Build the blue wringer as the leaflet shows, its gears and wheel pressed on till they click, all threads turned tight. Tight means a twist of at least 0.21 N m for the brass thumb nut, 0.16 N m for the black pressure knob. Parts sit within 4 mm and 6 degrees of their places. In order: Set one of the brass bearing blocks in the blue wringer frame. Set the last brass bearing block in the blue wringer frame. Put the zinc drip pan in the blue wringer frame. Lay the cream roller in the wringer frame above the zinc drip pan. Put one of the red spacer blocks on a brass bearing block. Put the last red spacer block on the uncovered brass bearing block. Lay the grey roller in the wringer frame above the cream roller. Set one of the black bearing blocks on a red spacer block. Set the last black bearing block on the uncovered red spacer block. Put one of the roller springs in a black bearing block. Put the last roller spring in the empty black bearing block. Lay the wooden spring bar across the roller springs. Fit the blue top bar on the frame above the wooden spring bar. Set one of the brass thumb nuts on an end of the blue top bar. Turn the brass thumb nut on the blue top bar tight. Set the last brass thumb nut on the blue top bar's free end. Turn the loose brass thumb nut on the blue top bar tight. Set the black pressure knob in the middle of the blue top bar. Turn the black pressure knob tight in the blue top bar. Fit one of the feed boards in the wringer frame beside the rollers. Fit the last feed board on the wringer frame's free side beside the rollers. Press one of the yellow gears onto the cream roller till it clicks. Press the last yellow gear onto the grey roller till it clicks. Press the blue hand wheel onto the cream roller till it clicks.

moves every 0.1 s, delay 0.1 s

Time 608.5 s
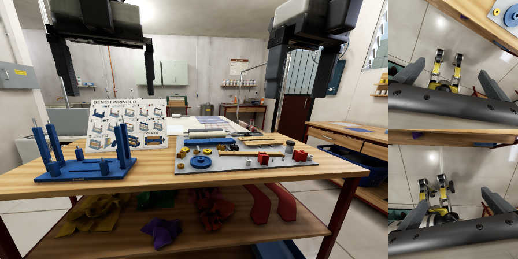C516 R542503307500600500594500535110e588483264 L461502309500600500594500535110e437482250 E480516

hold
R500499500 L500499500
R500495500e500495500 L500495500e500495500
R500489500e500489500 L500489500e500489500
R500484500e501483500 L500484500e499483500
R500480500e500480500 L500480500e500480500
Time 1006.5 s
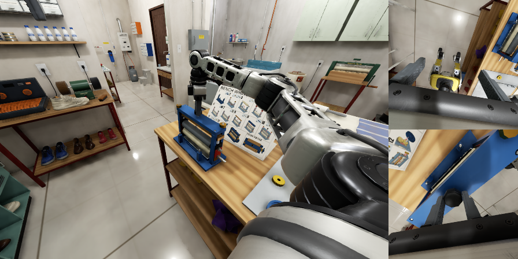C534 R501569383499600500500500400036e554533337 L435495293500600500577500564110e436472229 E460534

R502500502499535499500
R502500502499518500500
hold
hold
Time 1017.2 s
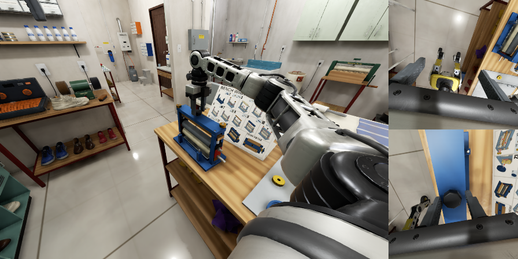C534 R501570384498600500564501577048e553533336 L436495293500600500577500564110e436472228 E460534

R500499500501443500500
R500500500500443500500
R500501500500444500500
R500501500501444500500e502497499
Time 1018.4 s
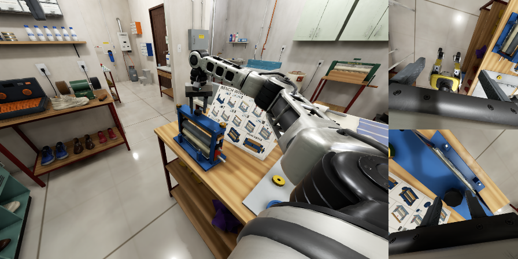C534 R501570384500600500402500482048e553532336 L435495293500600500577500564110e436472229 E460534

R500500500500491500500
hold
R500500500500500500495
hold
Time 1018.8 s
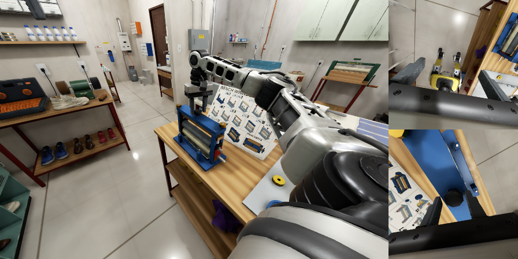C534 R501570384500600500408500462048e553532336 L435495293500600500577500564110e436472229 E460534

R500500500500500500495
hold
R501500500500501500495
hold
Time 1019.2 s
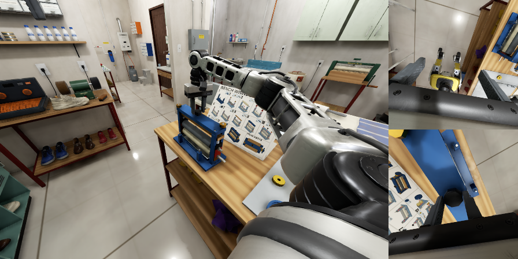C534 R501570384500600500408500462039e553532336 L435495293500600500577500564110e436472229 E460534

R501500501500502500495
R501500501500513500500
R501500501500528500495
R501500500500542500500
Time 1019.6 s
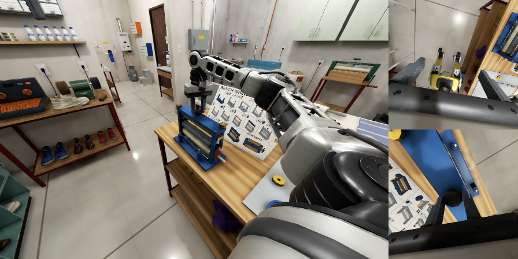C534 R501570384499600500405499469036e553532336 L435495293500600500577500564110e436472229 E460534

R501500500499552500500e500499500
R501500500499556500500
R500500500500557500500
R500500501500557500500
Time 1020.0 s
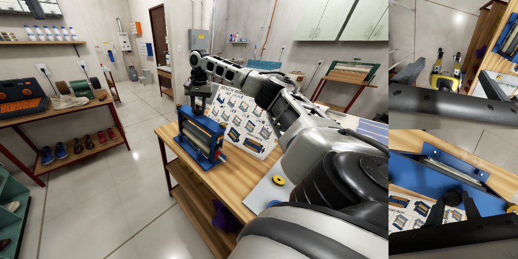C534 R501570383499600499407500537036e553532336 L435495293500600500577500564110e436472229 E460534

R500500501499557500500e501499499
R499500501499557500500
R499500501499557499500
R499500501499556499500
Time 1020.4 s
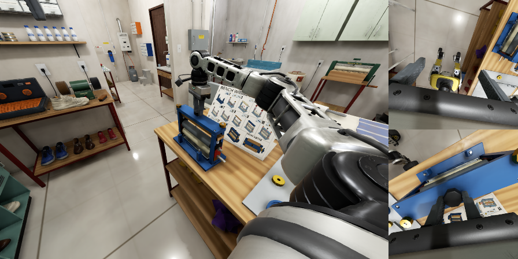C534 R501570383499600500465500594036e554532337 L436495293500600500577500564110e435472229 E460534

R499500502499556500500
R499500502500557500500e501498499
R499500503500557501500
R499500503500557501500
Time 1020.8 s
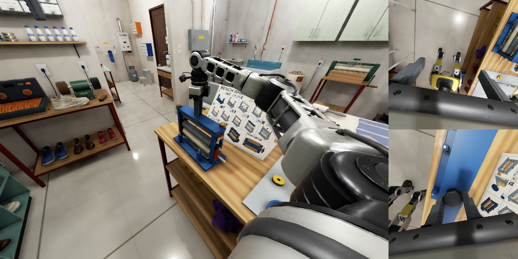C534 R501570383499600500545500589036e554533337 L435495293500600500577500564110e435472229 E460534

R499500503500557501500
R499500504500557501500
R500500504500557501500e501499499
R500500504500558501500e502498499
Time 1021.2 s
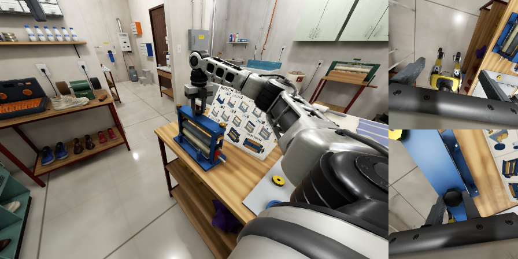C534 R501570383499600500596501527036e554534337 L435495293500600500577500564110e435472229 E460534

R500500504501558500500
R501500504501557500500
R501500504501557500500
R501500504501557500500
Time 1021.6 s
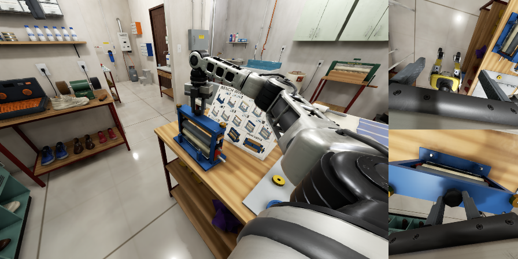C534 R501570383499600499585501447036e554533337 L435495293500600500577500564110e436472229 E460534

R502500504501557499500e501498499
R502500503500557499500
R502500503500557499500
R502500503500550499500
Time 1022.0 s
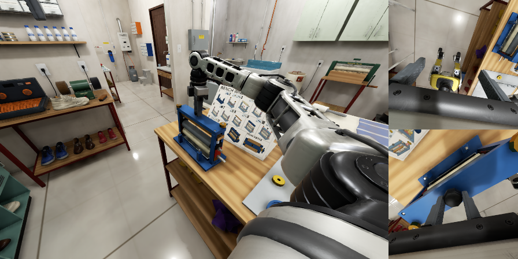C534 R501570383499600500519501402036e554534337 L436495293500600500577500564110e436472229 E460534

R502500502499540499500
R502500502499524500500
hold
R502500502500502500500
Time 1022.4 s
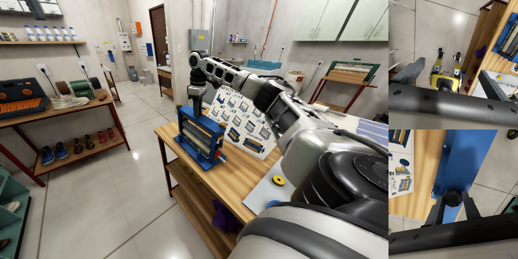C534 R501570383499600500462500407036e553534337 L435495293500600500577500564110e436472229 E460534

hold
hold
R500500500
hold
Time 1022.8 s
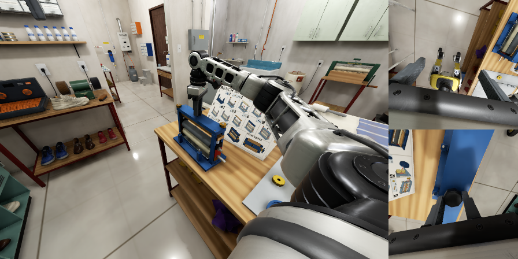C534 R501570383499600501460500408036e553534337 L435495293500600500577500564110e436472229 E460534

hold
hold
R501500501500500500512
hold
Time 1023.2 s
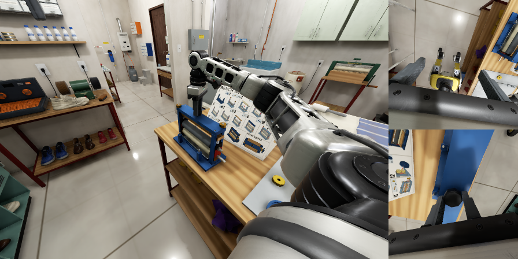C534 R501570383499600501460500408039e553534337 L435495293500600500577500564110e436472229 E460534

R500500500500499500500
R500500500500491500500
R501500500500481500500
R501500501500467500500
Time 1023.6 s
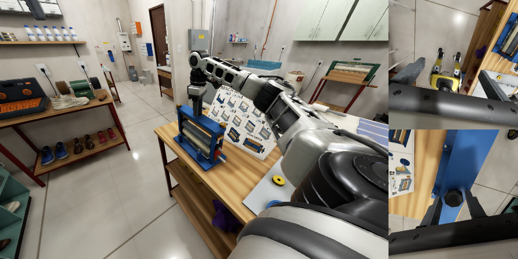C534 R501570383499600501468500405048e553534337 L435495293500600500577500564110e436472229 E460534

R501499501500455500500
R500500500500449499500
R500500500500447499500
R500500500500446500500e501496499
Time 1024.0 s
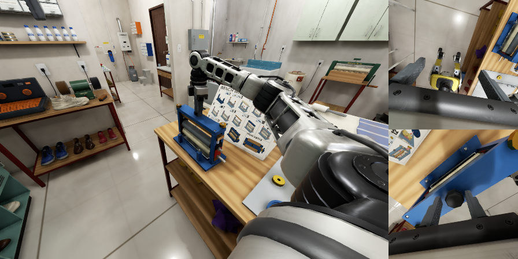C534 R501570384500600500532500405048e553535337 L435495293500600500577500564110e436472229 E460534

R500500500501446500500
R500500500501446500500
R500500500500446500500
R500500500500447500500
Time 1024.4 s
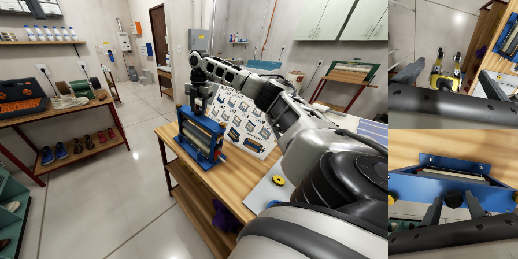C534 R501570384500600501590501457048e553534336 L435495293500600500577500564110e436472229 E460534

R500500500500447500500
R500500500500454500500e500497500
R500500500500465500500
R500500500501479500500
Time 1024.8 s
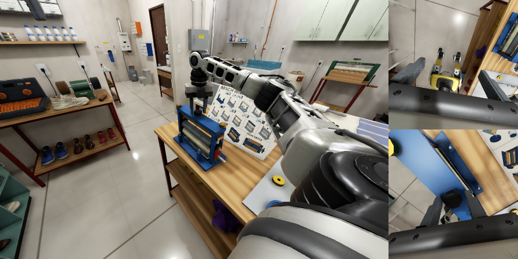C534 R501570384499600500597501525048e553534336 L436495293500600500577500564110e436472229 E460534

hold
hold
R500500500500500500495
hold
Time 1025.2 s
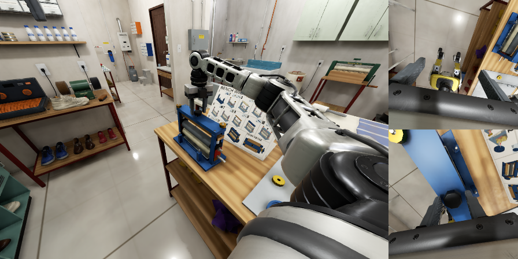C534 R501570384499600501593501537048e554534336 L436495293500600500577500564110e435472228 E460534

R500500500500500500495
hold
R500500500500500500495
hold
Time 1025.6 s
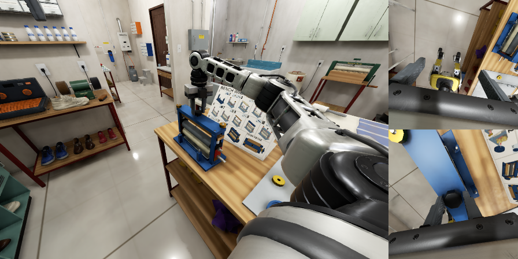C534 R501570383499600501593501538037e554534336 L435495293500600500577500564110e436472228 E460534

R501500501500501500495
hold
R501500501500501499495
R501500501500511499500
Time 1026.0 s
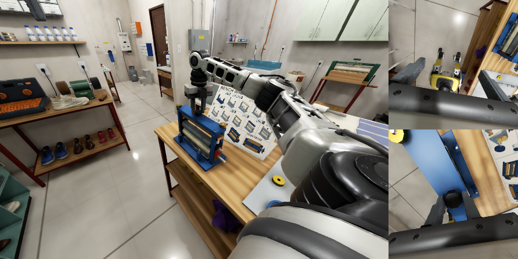C534 R501570384499600501593501537036e554534336 L435495293500600500577500564110e436472229 E460534

R501500501500527500500
R501500501500541500500
R501500501500551500500
R501500501499556500500e500497499
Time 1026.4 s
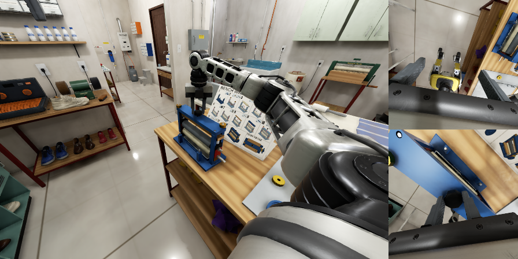C534 R501570384499600501600501495036e554534337 L435495293500600500577500564110e436472229 E460534

R500500501499557500500
R500500501500553500500
R500500501500546500500
R500500501500538500500
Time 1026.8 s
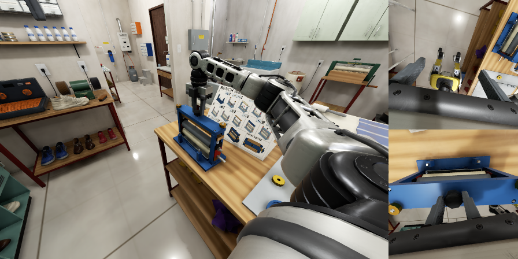C534 R501570383499600500567501426036e553534337 L435495293500600500577500564110e435472229 E460534

R499500501500532500500
R499500501500529500500
R499500502500528500500
R499500502500528500500
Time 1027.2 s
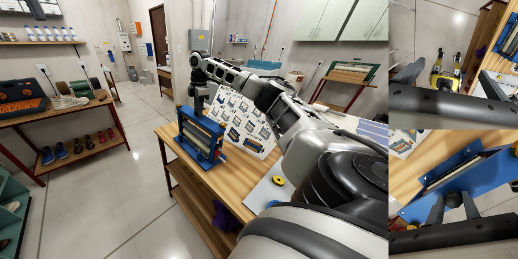C534 R501570383499600501528501404036e554535337 L435495293500600500577500564110e435472229 E460534

R499500502500529500500
R498500502500522500500
R497500502500511501500
hold
